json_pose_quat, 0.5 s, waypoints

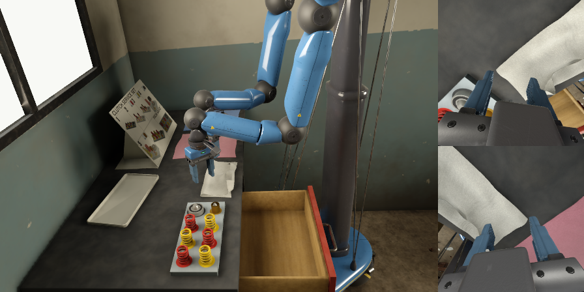R 425 4 873, 0 0 -100, 68 -73 0, 57. L 461 170 874, 0 0 -100, -89 -45 0, 55. Base. Camera 434 1205 1545, -3 -88 -48, -99 9 -9
{"right": {"position": [0.425, 0.004, 0.873], "rotation": [0.001, 0.930, 0.367, -0.001], "gripper": 0.057}, "left": {"position": [0.461, 0.170, 0.874], "rotation": [0.000, 0.852, -0.523, -0.001], "gripper": 0.055}, "base": [0.000, 0.000, 0.000]}

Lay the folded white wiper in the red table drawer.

{"right": {"position": [0.416, 0.002, 0.858], "rotation": [0.001, 0.792, 0.610, -0.001]}, "left": {"position": [0.455, 0.175, 0.858], "rotation": [0.001, 0.676, -0.737, -0.002]}, "base": [0.000, 0.000, -0.001]}
